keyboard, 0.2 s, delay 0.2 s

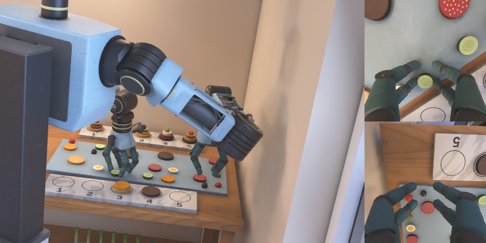R 165 718 1528, 0 100 -8, -100 -1 -1, 27, tips 19 -22 130, 19 21 131, -19 22 130, -19 -22 130. L -92 776 1585, 5 100 6, 74 0 -68, 21, tips 19 19 130, 19 -18 130, -19 -22 130, -19 22 130. Base. Camera 804, 5 35 93, 99 -13 0

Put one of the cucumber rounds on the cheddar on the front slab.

R> d1 f4 q1 z4 L> d2 r19 s9 z3 thumb 0 1 1 index 0 -3 1 middle 0 -1 0 ring 0 1 0
